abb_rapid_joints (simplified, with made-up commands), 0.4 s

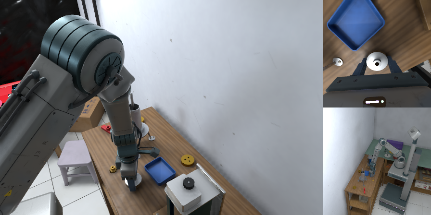R joints -20 47 23 119 -46 23 -80, 394 269 14, 0 0 -100, -34 -94 0, 59. Torso joints 544. Camera 335 -227 676, 28 76 -58, 93 -36 -4
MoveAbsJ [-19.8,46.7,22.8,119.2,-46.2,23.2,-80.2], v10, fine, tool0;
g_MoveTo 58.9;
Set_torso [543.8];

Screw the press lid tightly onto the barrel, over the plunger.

MoveAbsJ [-16.0,43.3,28.0,119.4,-43.9,28.0,-85.5], v80, fine, tool0;
g_MoveTo 48.9;
